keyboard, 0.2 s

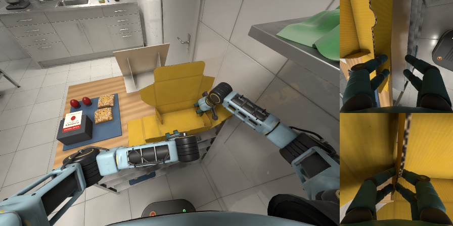R 168 558 466, -14 91 40, -94 1 -35, 0, tips 18 -6 130, 19 7 131, -19 1 129, -19 -13 125. L 15 557 257, -16 87 47, 28 49 -82, 35, tips 18 25 132, 19 -26 131, -19 -23 132, -19 24 131. Base. Head -6 52. Camera 1511, 0 79 62, 100 0 0

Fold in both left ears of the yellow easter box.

L> a2 s6 z34 thumb 0 1 0 index 0 -8 -2
